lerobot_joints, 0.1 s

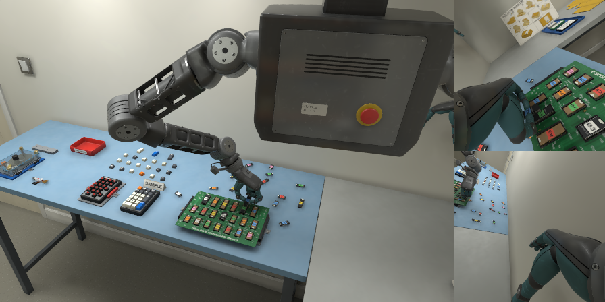R joints -5 128 -36 128 3 17 76, 352 -382 308, 1 -1 -100, 64 77 0, 96, tips 15 -12 123, 21 106 124, 4 106 125, -13 107 122. L joints -23 59 -35 118 68 -44 -73, 178 203 41, 0 1 -100, 10 99 1, 4, tips 17 -33 106, 18 -60 108, 7 -44 67, -10 -41 59. Torso joints 576. Base. Camera -721 81 803, 83 19 -52, 23 -97 1
{"right_j1.pos": -5.2, "right_j2.pos": 127.5, "right_j3.pos": -36.3, "right_j4.pos": 128.2, "right_j5.pos": 3.0, "right_j6.pos": 17.3, "right_j7.pos": 76.4, "right_grip.pos": 100, "right_thumb_x.pos": 14.9, "right_thumb_y.pos": -12.0, "right_thumb_z.pos": 123.1, "right_index_x.pos": 21.1, "right_index_y.pos": 105.6, "right_index_z.pos": 124.2, "right_middle_x.pos": 4.0, "right_middle_y.pos": 106.3, "right_middle_z.pos": 125.3, "right_ring_x.pos": -12.5, "right_ring_y.pos": 106.7, "right_ring_z.pos": 121.6, "left_j1.pos": -23.2, "left_j2.pos": 58.9, "left_j3.pos": -34.5, "left_j4.pos": 117.9, "left_j5.pos": 68.5, "left_j6.pos": -43.7, "left_j7.pos": -72.9, "left_grip.pos": 4, "left_thumb_x.pos": 17.4, "left_thumb_y.pos": -32.9, "left_thumb_z.pos": 106.2, "left_index_x.pos": 18.5, "left_index_y.pos": -59.8, "left_index_z.pos": 108.0, "left_middle_x.pos": 6.6, "left_middle_y.pos": -44.2, "left_middle_z.pos": 66.7, "left_ring_x.pos": -10.0, "left_ring_y.pos": -41.5, "left_ring_z.pos": 59.2, "t1.pos": 575.9, "forward.pos": 0.0, "left.pos": 0.0, "turn_left.pos": 0.0}

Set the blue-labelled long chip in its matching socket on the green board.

{"right_j1.pos": -5.2, "right_j2.pos": 127.5, "right_j3.pos": -36.3, "right_j4.pos": 128.2, "right_j5.pos": 3.0, "right_j6.pos": 17.3, "right_j7.pos": 76.4, "right_grip.pos": 100, "right_thumb_x.pos": 14.9, "right_thumb_y.pos": -12.0, "right_thumb_z.pos": 123.1, "right_index_x.pos": 21.1, "right_index_y.pos": 105.6, "right_index_z.pos": 124.2, "right_middle_x.pos": 3.9, "right_middle_y.pos": 106.3, "right_middle_z.pos": 125.3, "right_ring_x.pos": -12.6, "right_ring_y.pos": 106.7, "right_ring_z.pos": 121.6, "left_j1.pos": -23.7, "left_j2.pos": 56.0, "left_j3.pos": -37.0, "left_j4.pos": 118.6, "left_j5.pos": 63.4, "left_j6.pos": -43.8, "left_j7.pos": -70.5, "left_grip.pos": 0, "left_thumb_x.pos": 17.5, "left_thumb_y.pos": -35.7, "left_thumb_z.pos": 104.8, "left_index_x.pos": 19.1, "left_index_y.pos": -55.9, "left_index_z.pos": 106.0, "left_middle_x.pos": 6.6, "left_middle_y.pos": -44.3, "left_middle_z.pos": 66.7, "left_ring_x.pos": -10.0, "left_ring_y.pos": -41.5, "left_ring_z.pos": 59.9, "t1.pos": 576.0, "forward.pos": 0.0, "left.pos": 0.0, "turn_left.pos": 0.0}
